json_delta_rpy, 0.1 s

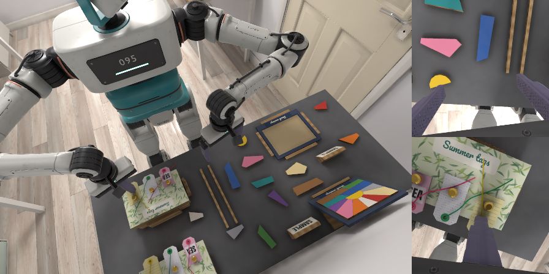R 395 -163 901, -1 0 -100, 29 -96 0, 0. L 378 190 908, 0 0 -100, 26 -96 0, 128. Base. Camera 680 73 1598, -47 10 -88, 36 93 -9

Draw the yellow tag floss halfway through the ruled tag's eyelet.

{}
